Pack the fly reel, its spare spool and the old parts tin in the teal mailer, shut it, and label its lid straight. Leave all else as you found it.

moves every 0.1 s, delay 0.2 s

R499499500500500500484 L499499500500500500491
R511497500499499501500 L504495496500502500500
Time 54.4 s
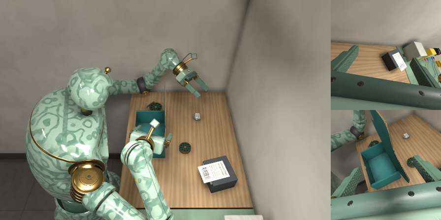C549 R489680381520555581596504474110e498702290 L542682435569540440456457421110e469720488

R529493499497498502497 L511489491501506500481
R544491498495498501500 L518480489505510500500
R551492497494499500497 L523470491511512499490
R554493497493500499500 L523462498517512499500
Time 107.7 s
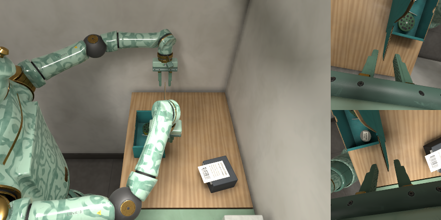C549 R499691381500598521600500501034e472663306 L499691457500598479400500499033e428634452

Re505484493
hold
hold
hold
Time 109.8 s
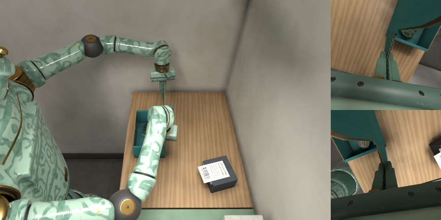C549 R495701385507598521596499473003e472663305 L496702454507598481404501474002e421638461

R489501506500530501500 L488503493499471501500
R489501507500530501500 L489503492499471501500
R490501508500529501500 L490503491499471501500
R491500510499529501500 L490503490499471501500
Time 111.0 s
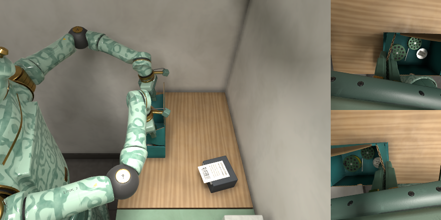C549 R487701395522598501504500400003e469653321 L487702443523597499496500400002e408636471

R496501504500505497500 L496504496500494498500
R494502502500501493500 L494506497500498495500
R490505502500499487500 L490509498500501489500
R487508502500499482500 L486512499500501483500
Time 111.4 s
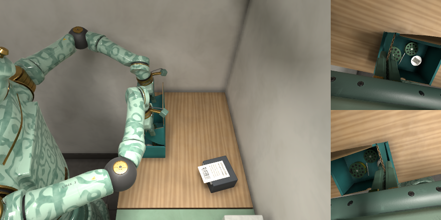C549 R486702396527596500496501400003e468652323 L486703442528596501505500400002e407637472

R485510502499499479500 L485515499500501480500
R486510502499499480500 L486515498500501481500
R489508502500499485500 L489512497500501486500
R493505502500499490500 L493509497500501492518
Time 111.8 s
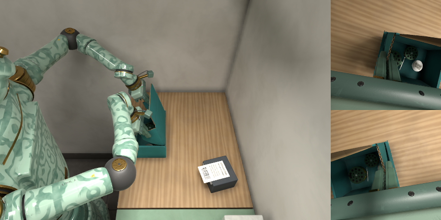C549 R480707396555584500496502400003e466652326 L480708442556583501504499400003e392644479

L496505497500501497500
hold
R500499500500500499500
hold
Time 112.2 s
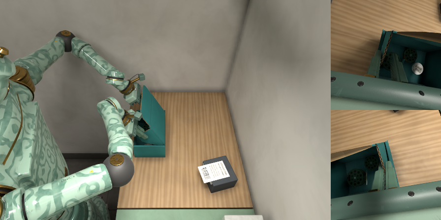C549 R479708397559580500497502400003e465653327 L479709442560580501504498400021e388647481

L496495499
L492489500
L485479501500501502500
L480470503501502504506e484483504
L477461507501503509500
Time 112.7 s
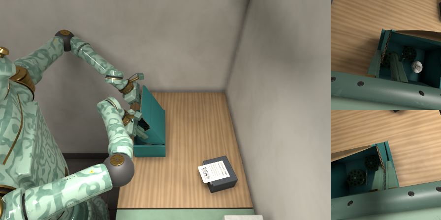C549 R479708397560580500497502400003e465653327 L476705442559581501503498400021e385645481

L477457511501504514510
L479455512501505516500
R500500500 L483456510501506516511
R498502500500500497500 L492461506499506513500
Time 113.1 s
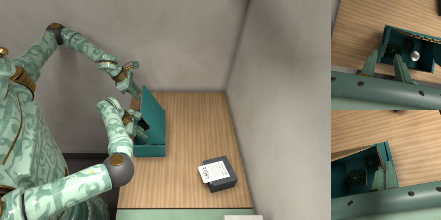C549 R479708397560580500497502400003e465653327 L466688446545589499497500400034e379636483

R497504500499500493500 L503467501497506510515
R495508500499500488500 L515474496496505506500
R493511500499500484500 L525480491494505503519
R493513500500500481500 L536488485492504499500
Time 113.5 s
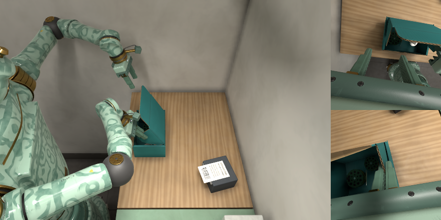C549 R477710397567575500497502400003e464654329 L467674446531595493489496401060e384629481

R494513500500500482500 L545494480490503495515e532499488
R495510500500500487500 L546502477490503495500
R497506500500500492500e493511506 L543508477489505496510
R498503500500500496500 L537517477489506498500
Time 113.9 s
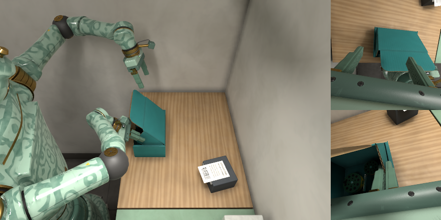C549 R475715396582557499498502400003e459658336 L482670440533592480484485403094e398628476

L531525478489506501504
L523533478490507505500
L516540478490509507500
L509546479490510510500
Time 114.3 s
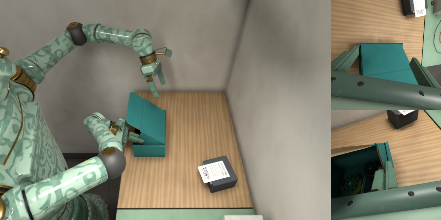C549 R475716397585553499498502400003e458660337 L498680429528588461474467409108e412635468

L505550480490511512500
L503552481491511513500
L502551481492510512500
L500545484494508509500
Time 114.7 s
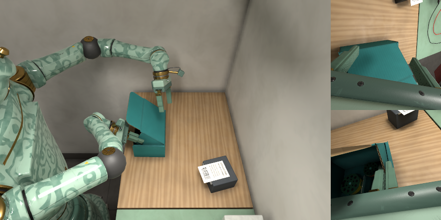C549 R475716397585553499498502400003e458660337 L501701420505583445468449420108e426647456

L499537488496506506500
L498525493498503503500
L497516496
L498508500
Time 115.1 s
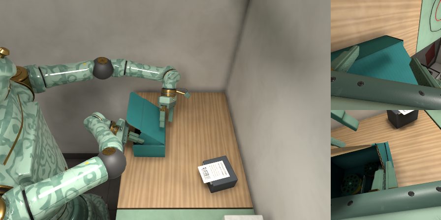C549 R475716397584554499498502400003e458660337 L501717415491579439467440427108e435657438

hold
L500499500
hold
hold
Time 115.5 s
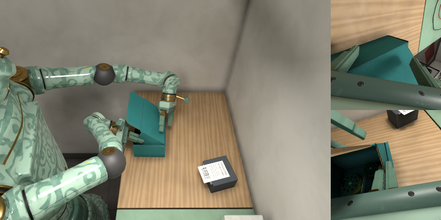C549 R475716397584554499498502400003e458660337 L500720414491579439467440427108e435658438

R500499500501500499518
hold
hold
hold
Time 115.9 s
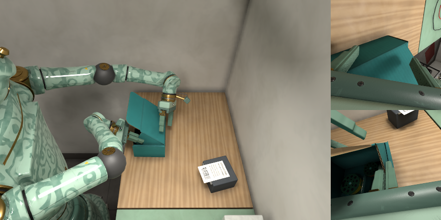C549 R475716397585553499498503400020e458660337 L500720414491579439467440427108e435658439

R498499500
R495497500 L498500500500498502500
R490493500 L496500499501496504500
R482488501500499501500 L495499499501495504500
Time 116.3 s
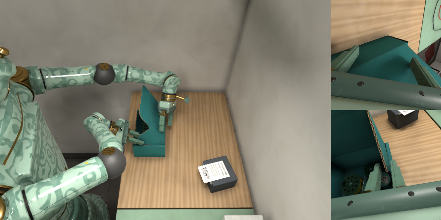C549 R474716397585553500498503400021e458660337 L500720414491579439467440427108e435658439

R475483504502498503496 L495499499501495504500
R473481510505494507500 L496499499500497503500
R474482516508491512492
R476482521511488517500
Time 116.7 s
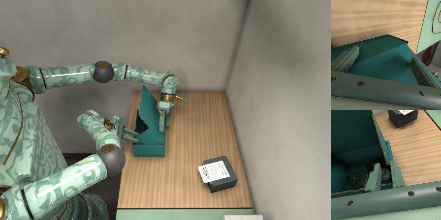C549 R465710399582557505502506400017e458656338 L498719414491579439477439424108e433658442

R476480524513486520496
R478475523514487520500
R480468520513490519493
R484460517510493518500
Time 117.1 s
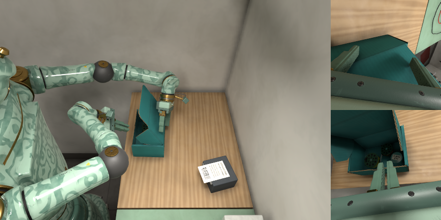C549 R456702407564572527515523404007e462655332 L498720414490579439477439425108e433658442

R491455514508496516500
R505457513505497512500
R520460514503498507500e503490497
R531466515501499503500
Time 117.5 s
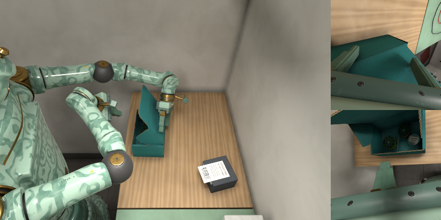C549 R451683414540581543515540410000e465650328 L498719414490579439477439425108e433658442

R536471515500499501500
R529479512499499500500
R519486507499499499500
R509493503
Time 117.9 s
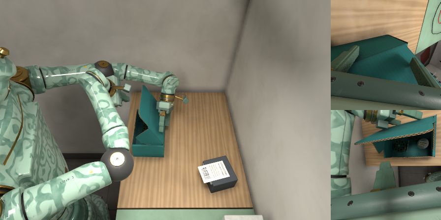C549 R463671420536582544515541410000e465646330 L498720414490579439477439425108e433658442

hold
hold
hold
hold
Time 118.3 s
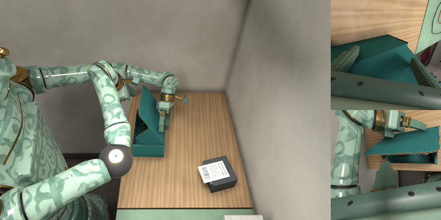C549 R467669422537582544516541410000e465645330 L498719414490579439477439425108e433658442

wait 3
R505502498501501503500 L499499500500501500500
R511503497501501506500 L499499500500502500500
R513505498500501506500 L499500500500502499500
R511507500500501504500 L499500500500502499500
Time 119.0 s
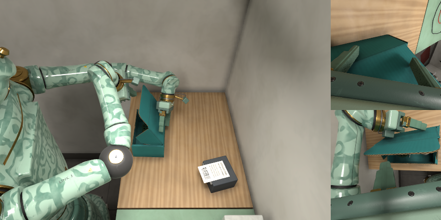C549 R468670421535583544514542410000e465646329 L498719414490579439476439425108e434658441

R506507502500501502500
R503505502 L499499500
R499504501
R496505501
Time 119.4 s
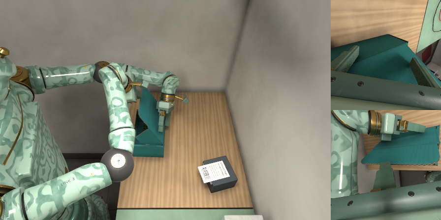C549 R472672422531585543511542410000e465648329 L498720414489579439474439425108e434658441

R494507501500500498500
R492509501500500496500
R490513501500500494500
R487516501499500492500 L499500500500501500500
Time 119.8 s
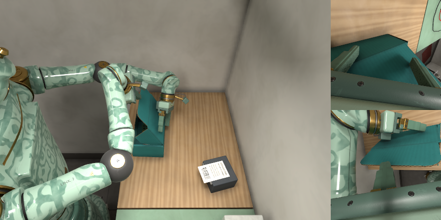C549 R470674422533584544512542410000e465649329 L498719414489579439474439425108e434658441

R485521501499500489500 L499500500500502499500
R484526501499500487500 L498500501500503498500
R483532501499500486500 L497500501499503498500
R484536502499501485500 L497500502499504498500
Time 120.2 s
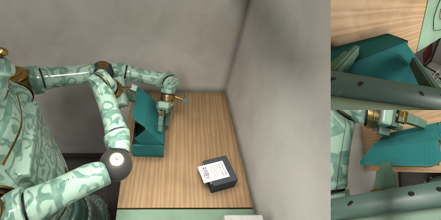C549 R462681422545578544519540410000e463651331 L497719414489579440470440426109e434658442

R486539502499501486500 L496500502499505497500
R488539500499500487500 L495500502499506496500
R492538499499500488500 L495501502500506496500
R497536499499500490500 L495501502500506496500
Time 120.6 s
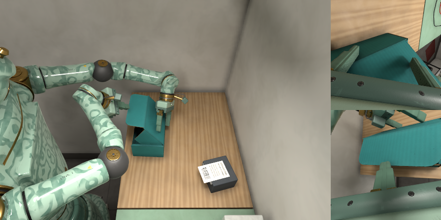C549 R456694423558569543524535410000e459658336 L497719415489579439463440429108e432658445

R502534499499500491500 L495501501500506496500
R506532499499500492500 L496502501499506496500
R509527499499500494500 L497501501499505496500
R511522498500500496500 L497501501500504497500
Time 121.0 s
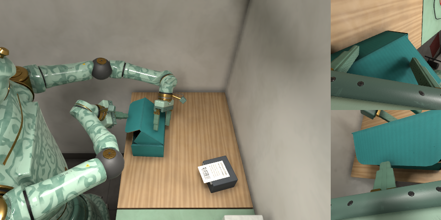C549 R455709423568560542529531409000e455665338 L495719415489579439453442433108e431658447

R511517498500500497500 L497501501500504497500
R512513498 L498500501500503498500
R511509498499500498500 L498500501500502499500
R508506499e499507496 L499501500500501499500
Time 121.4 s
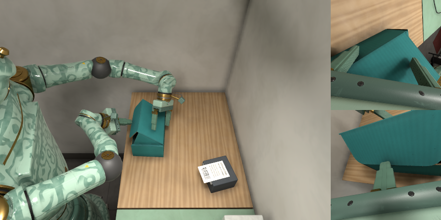C549 R460718423571556542531529409000e454668338 L494719416489579439447444437108e430658448

R504503499 L499501500500502499500
L498502500500502498500
R501500499 L498505501500504497500
L496508502500505496500
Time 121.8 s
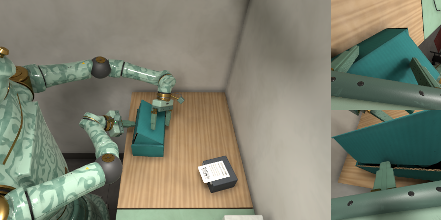C549 R462720423572556542532528409000e454670337 L494720416489579439445444438108e430658448

L496510501500505496500
L496510502500505496500
L497509502501504497500
L498508502502503498500
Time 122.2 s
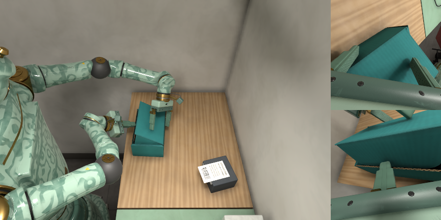C549 R462720422571556542532528409000e454670337 L493722416489578438438446443109e429659449

hold
hold
hold
hold
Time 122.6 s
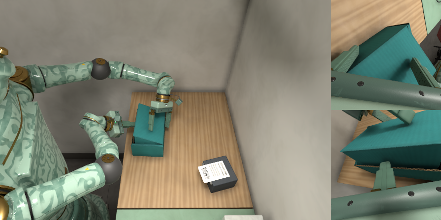C549 R462720422571556542532528409000e454670337 L492723416488578438437446444109e429660448

R499495497
R496492494
R494489491 L499505502501502498500
R492487491501501500510 L499505501501502498500
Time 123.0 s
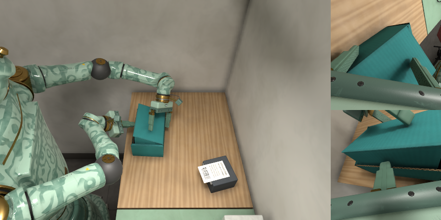C549 R461719421572556542532528409000e455670336 L492723417488578439437447444109e429660448

R491484492504501501509 L499506502501502497500
R491480492507502502520 L499508502501503497500
R494474487511504504500 L499510502
R500472481515506506512 L499511501500502498500
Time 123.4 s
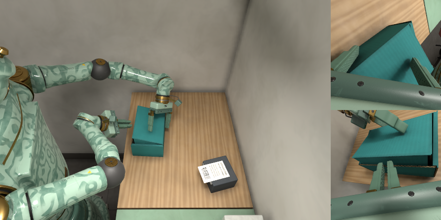C549 R458712417571555544530533410012e457670333 L492725417489578439434448446109e429661448

R515479475515507507500 L499510501
R530489471514508508504 L500510501501501499500
R540495469514508509500e523495454 L500508501
R543497468514508509504e521492450 L500506501
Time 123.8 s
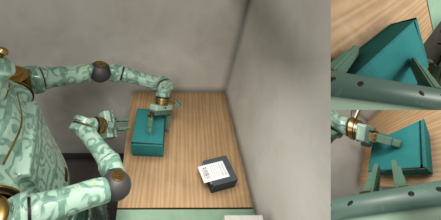C549 R463703407570553548517554417028e464671320 L491729417489578439432449447109e429663447

R543497467513508509500
R543498467513508509504 L500502501
R543500468513508510500 L501498503
R542501468513508510500 L503492505501500499490
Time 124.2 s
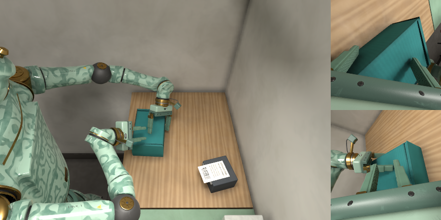C549 R482702394568552551499570429036e471668298 L491730417488578439432449447109e429663446

R541503468513509511500 L505481507501501497500
R540507467513509512503 L507474507500503495460
R539512468512510514500e496497464 L508474505500507490460
R539516468512511515500e495497470 L508479503500511485460
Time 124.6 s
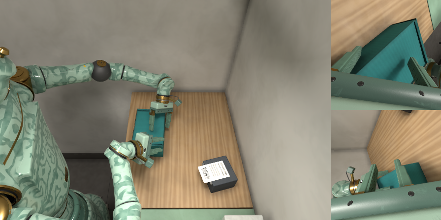C549 R500704380566554553478581445039e472667279 L493723420490579440429452448070e429660448

R538519469512512516500 L503483507499515482470
R536522469511512518500 L496487514498518480497
R534523471511512518500 L489490521497521480500
R531522474510511516500 L484492525496522481500
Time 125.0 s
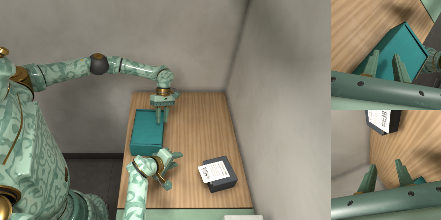C549 R516711367561560552451580465039e469666268 L495716423498580440410472466028e425656455

R523517480507508512500 L482492526496521483500
R514510487505505508500 L483492525497520484500
R506504494 L487494519498515488500
R502501498500501501500 L491497512498510492500
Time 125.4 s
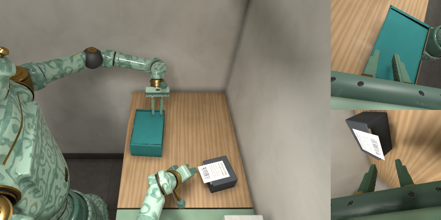C549 R528719359555565552432571482039e468667265 L487712435500577437400499499028e417655463

L495498505
L498499502
hold
hold
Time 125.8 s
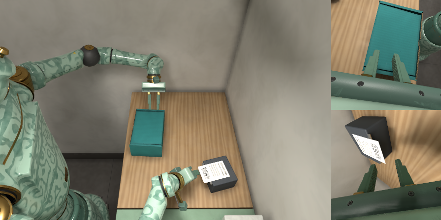C549 R528719358555566552432571482039e468666265 L486712437500576435400504505028e415655465

hold
hold
R503503502
R507507504
R513512507
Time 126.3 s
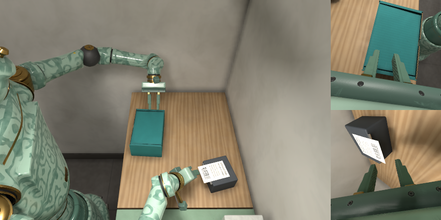C549 R528720359555566552432571482039e469667266 L486712437500576435400504505028e415655465

R518514509
R519511508
R517506505500499500500
R513502503
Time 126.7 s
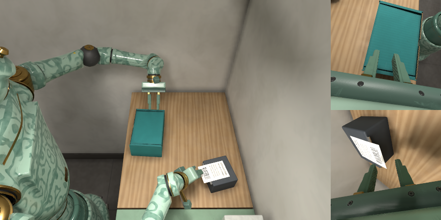C549 R535725362555566552432571482039e470668273 L486712437500576435400504505028e415655465

R509500502500500500491
R506498501
R504495501500500500475
R504492501
